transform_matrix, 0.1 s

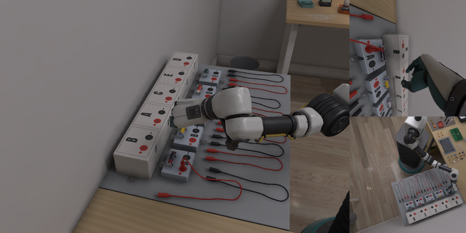R 650 -417 959, -17 -69 -70, 97 -24 0, 13, tips 15 27 124, 15 66 125, 7 44 74, -10 40 66, -21 39 59. Base. Camera 984 242 1576, -33 -71 -63, -90 44 -2
matrix: 0.168 0.971 -0.172 0.650 0.684 -0.241 -0.689 -0.417 -0.710 -0.002 -0.704 0.959; gripper: 0.013; thumb: 0.015 0.027 0.124; index: 0.015 0.066 0.125; middle: 0.007 0.044 0.074; ring: -0.010 0.040 0.066; little: -0.021 0.039 0.059
base: 0.000 0.000 0.000

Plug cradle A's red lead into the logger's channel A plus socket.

matrix: 0.101 0.984 -0.149 0.655 0.707 -0.176 -0.685 -0.412 -0.700 -0.036 -0.713 0.958; index: 0.015 0.067 0.126; middle: 0.006 0.044 0.075; little: -0.022 0.039 0.060
